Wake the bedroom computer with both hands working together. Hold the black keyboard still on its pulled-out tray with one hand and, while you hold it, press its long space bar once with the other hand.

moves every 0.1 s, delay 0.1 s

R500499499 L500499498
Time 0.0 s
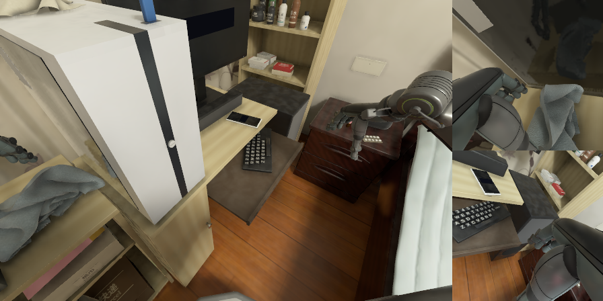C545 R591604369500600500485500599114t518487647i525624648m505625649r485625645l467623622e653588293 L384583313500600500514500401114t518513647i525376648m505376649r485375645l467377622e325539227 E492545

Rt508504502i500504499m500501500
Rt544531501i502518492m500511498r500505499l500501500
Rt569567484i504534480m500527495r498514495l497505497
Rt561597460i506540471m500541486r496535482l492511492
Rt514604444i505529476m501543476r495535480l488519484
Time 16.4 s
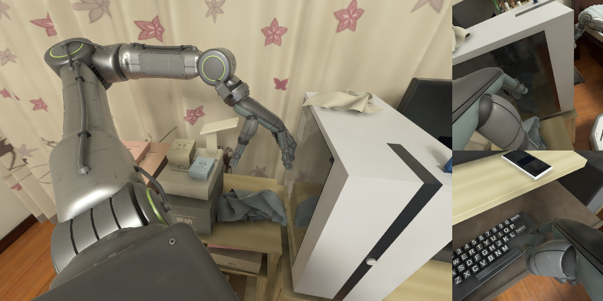C535 R639668249448583521579537549000t539593612i534631644m506548576r488544570l474545565e594648166 L520574349496597477400496500114t518513647i525376648m505375649r485375645l467377622e412523375 E554534

Re488481503 L498473499e500477501
Re488481503 L498473499e500477501
Re489480503 L498474499e500478501
Re489480504 L498475499e500478502
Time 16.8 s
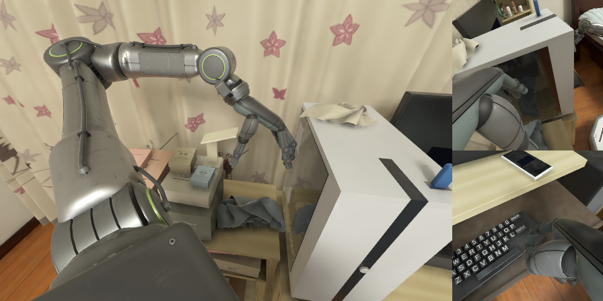C535 R639677249448583521579537549000t539593612i534631644m506548576r488544570l474545565e589650167 L520574349496597477400496500114t518513647i525376648m505375649r485375645l467377622e412523375 E554534

Re490479504 L498476498e500479502
Re490479504 L498477498e500479502
Re491479504 L498478498e500480502
Re492480504 L498479499e500482502
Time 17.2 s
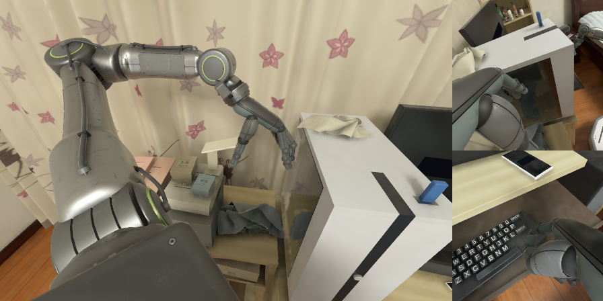C535 R639687249448583521578537549000t539593612i534631644m506548576r488544570l474545565e586652168 L520575349496597477400496500114t518513647i525376648m505375649r485375645l467377622e412523375 E554534

Re494483504 L498481499e500484502
Re495486503 L498483499e500486501
Re496488503 L498485498e500489501
R499498499 L498487498e500491501
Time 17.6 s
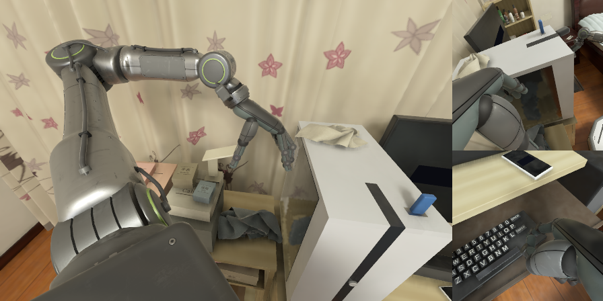C535 R640694249448583521579537549000t539593612i534631644m506548576r488544570l474545565e584653169 L520576349496597476400496500114t518513647i525376648m505375649r485375645l467377622e412524375 E554534

L498489498e500494501
L498492499e500496501
hold
hold
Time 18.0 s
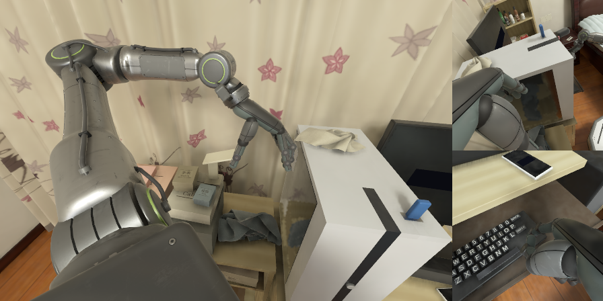C535 R639696249448583521579537549000t539593612i534631644m506548576r488544570l474545565e583654169 L520576349496597477400496500114t518513647i525376648m505375649r485375645l467377622e412525375 E554534

R500499499
hold
hold
E499500
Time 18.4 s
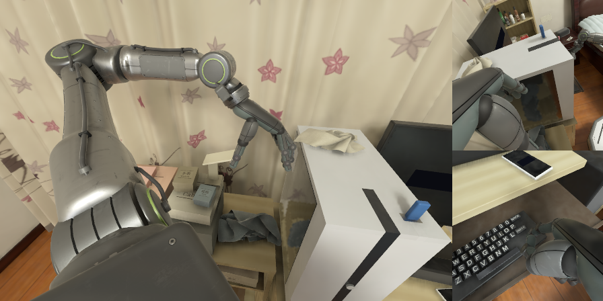C535 R639697249448583521579537549000t539593612i534631644m506548576r488544570l474545565e583654169 L520576349496597477400496500114t518513647i525376648m505375649r485375645l467377622e412525375 E554534

E488503
E464509
E431519
L499498498 E398528
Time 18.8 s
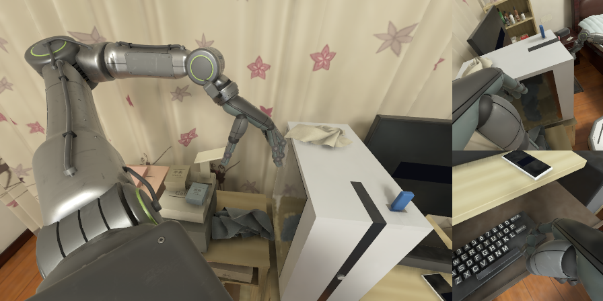C536 R637696260446583517575537555000t539593612i534631644m506548576r488544570l474545565e587654176 L510575350498597476400496492114t518513647i525376648m505375649r485375645l467377622e401524368 E550536

E372535
E355539
E351540
E359538
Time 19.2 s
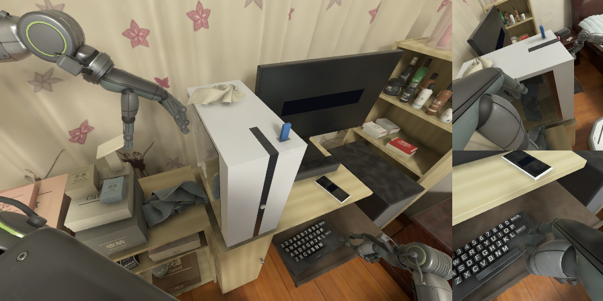C545 R595693337447583483529537588000t539593612i534631644m506548576r488544570l474545565e602651239 L439572337512597480423496436114t518513647i525376648m505375649r485375645l467377622e339523289 E515545

E379533
E409525
E445515
hold
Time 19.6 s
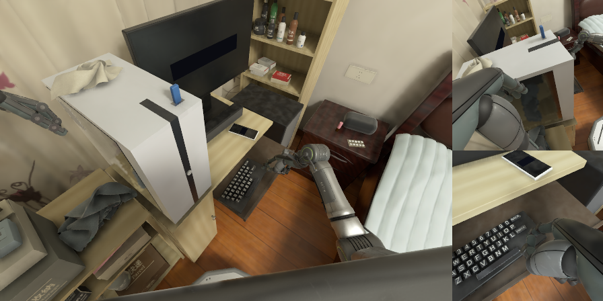C552 R544691368458583463490537592000t539593612i534631644m506548576r488544570l474545565e590649282 L401570305519597486456496410114t518513647i525376648m505375649r485375645l467377622e329521220 E491552

hold
hold
hold
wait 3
Lt521490502i501492497m500496500r500499500
